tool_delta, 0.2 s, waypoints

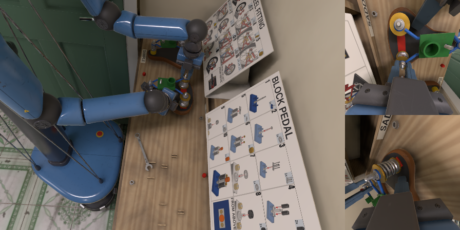R 85 802 556, 35 76 55, -40 65 -65, 0. L 138 744 655, 0 100 0, -96 0 28, 19. Base. Camera 865, 9 85 52, 99 -11 0

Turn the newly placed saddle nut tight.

R500497479499500499501 L500501478501504498509 B500500500
